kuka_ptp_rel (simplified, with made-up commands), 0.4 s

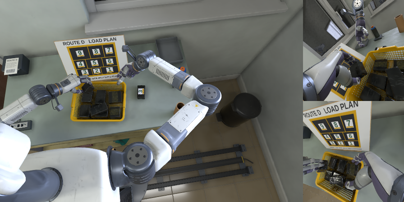R joints 69 57 -83 98 102 -53 62, 517 -159 190, -41 72 -55, 78 -3 -63, 68, tips 15 5 125, 24 89 126, 6 88 125, -10 40 66, -21 39 59. L joints 45 45 -66 113 53 -30 8, 509 25 172, 21 -36 -91, -51 75 -42, 46, tips 15 -16 124, 24 -76 125, 6 -77 125, -10 -42 56, -22 -41 51. Torso joints 818. Base. Camera 46 -255 1052, 35 -6 -93, -15 -99 1

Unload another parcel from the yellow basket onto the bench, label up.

R: PTP_REL {A1 -3.95, A2 -0.78, A3 3.47, A4 -3.34, A5 14.32, A6 2.14, A7 -4.50}
R: GRIP(68.4)
L: PTP_REL {A1 -10.02, A2 -1.69, A3 9.52, A4 2.49, A5 -6.65, A6 5.30, A7 12.74}
L: GRIP(31.1)
